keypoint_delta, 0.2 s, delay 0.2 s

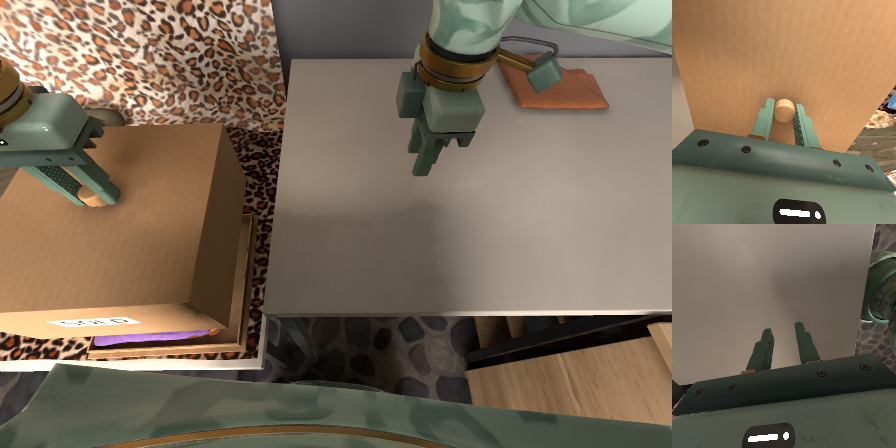R 113 303 280, -1 100 1, 3 1 -100, 31. L -293 294 212, 1 100 0, -100 1 -4, 27. Base. Head 5 60. Camera 559, 0 87 50, 100 0 0

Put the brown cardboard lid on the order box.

R500500500 L499508488509499500491499499 B500500500 E501500
